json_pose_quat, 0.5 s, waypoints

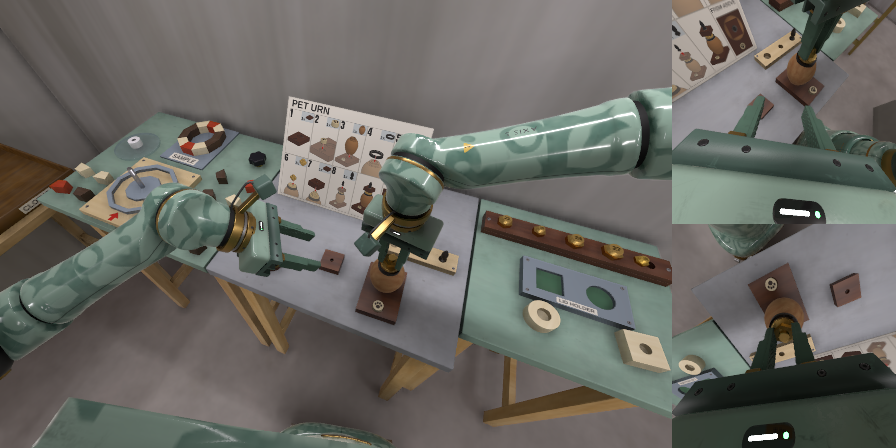R 424 -50 117, -1 0 -100, 39 92 -1, 23. L 409 96 138, 26 -72 -64, -94 -34 0, 53. Base. Head 8 52. Camera 141 11 571, 60 9 -79, 14 -99 0
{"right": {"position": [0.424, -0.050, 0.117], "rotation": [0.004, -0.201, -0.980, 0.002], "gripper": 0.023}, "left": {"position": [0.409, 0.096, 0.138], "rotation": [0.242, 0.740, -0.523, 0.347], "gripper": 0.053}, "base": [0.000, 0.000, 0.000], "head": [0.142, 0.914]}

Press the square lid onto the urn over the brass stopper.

{"right": {"position": [0.424, -0.050, 0.110], "rotation": [0.003, -0.582, -0.813, 0.001], "gripper": 0.000}}
